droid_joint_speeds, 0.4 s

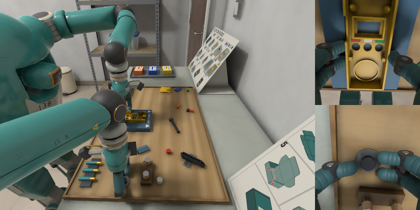R joints 79 73 -66 114 83 -82 -41, 444 -247 17, 0 0 -100, -18 98 0, 23, tips 0 -21 129, 12 20 130, -12 20 130. L joints 110 42 -90 111 -89 74 2, 400 17 48, 1 -1 -100, 0 -100 1, 52, tips 0 35 145, 12 -35 147, -12 -34 146. Torso joints 438. Base. Camera 553 -517 430, -4 84 -54, 100 4 -2

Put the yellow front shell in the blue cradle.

[0.00, 0.00, 0.00, 0.00, 0.00, 0.00, 0.00, 0.81, 0.000, 0.000, 0.000, 0.000, 0.000, 0.000, 0.000, 0.000, 0.000, 0.02, 0.00, 0.01, 0.00, 0.00, 0.02, 0.01, 0.70, 0.000, 0.000, 0.000, 0.000, 0.000, 0.000, 0.000, 0.000, 0.000, 0.000, 0.000, 0.000, 0.000]
